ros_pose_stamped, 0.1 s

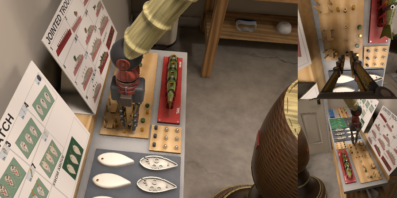R 606 75 55, 0 0 -100, -98 -19 0, 17. Base. Camera 397 633 852, 17 -63 -76, -96 -28 2
pose: {position: {x: 0.6063, y: 0.0748, z: 0.0550}, orientation: {x: -0.772, y: 0.635, z: 0.003, w: 0.001}}
gripper: {position: 0.0171}
base: {forward: 0.0000, left: 0.0000, turn_left: 0.000}

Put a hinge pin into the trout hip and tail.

pose: {position: {x: 0.6064, y: 0.0748, z: 0.0512}, orientation: {x: -0.772, y: 0.636, z: 0.002, w: -0.001}}
